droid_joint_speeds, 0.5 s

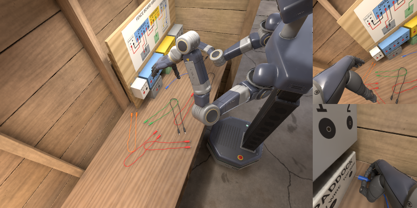R joints -18 62 83 53 -87 -36 77, 675 -414 39, 51 0 -86, 1 -100 0, 2, tips 19 34 106, 19 57 108, 6 45 63, -10 43 56, -22 42 51. L joints 51 98 -31 81 69 -116 19, 491 332 481, 0 0 -100, -100 0 0, 96, tips 15 12 123, 21 -106 124, 4 -106 125, -13 -107 122, -28 -104 102. Torso joints 635. Base. Camera 201 833 1047, 37 -46 -81, -88 -44 -16

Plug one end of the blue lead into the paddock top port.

[0.11, 0.03, -0.15, -0.24, -0.24, -0.20, 0.37, 1.00, 0.000, 0.000, 0.000, 0.000, 0.000, 0.000, 0.000, 0.000, 0.000, 0.000, 0.000, 0.000, 0.000, 0.000, 0.000, 0.00, 0.00, 0.00, 0.00, 0.00, 0.00, 0.00, 0.00, 0.000, 0.000, 0.000, 0.000, 0.000, 0.000, 0.000, 0.000, 0.000, 0.000, 0.000, 0.000, 0.000, 0.000, 0.000, 0.000, 0.000, 0.000, 0.000]
